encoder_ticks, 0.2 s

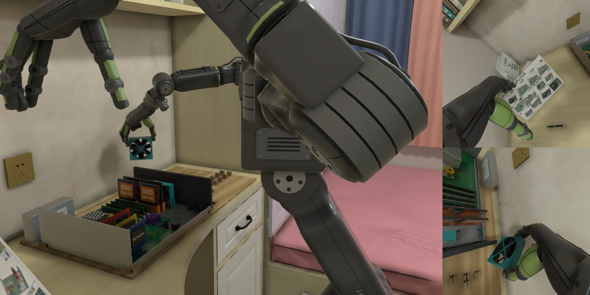R joints 86 78 -92 105 64 -55 5, 490 -433 218, 4 -37 -93, 92 37 -11, 76, tips 16 2 125, 23 93 125, 7 92 125, -10 42 56, -22 41 51. L joints 89 104 -41 120 104 -96 21, 283 428 474, 0 -2 -100, -100 0 0, 96, tips 15 12 123, 21 -106 124, 4 -106 125, -13 -107 122, -28 -104 102. Torso joints 459. Base. Camera 55 870 531, 11 -96 -25, -99 -11 -1
3023,2940,996,3240,2779,1424,2106,76,16,2,125,23,93,125,7,92,125,-10,42,56,-22,41,51,3063,3231,1581,3415,3231,960,2291,96,15,12,123,21,-106,124,4,-106,125,-13,-107,122,-28,-104,102,459,0,0,2048

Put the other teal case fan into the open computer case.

3052,2878,958,3301,2645,1283,2438,61,17,23,124,23,81,126,6,81,124,-11,42,57,-21,41,52,3064,3230,1582,3414,3231,959,2291,96,15,12,123,21,-106,124,4,-106,125,-13,-107,122,-28,-104,102,458,0,0,2048
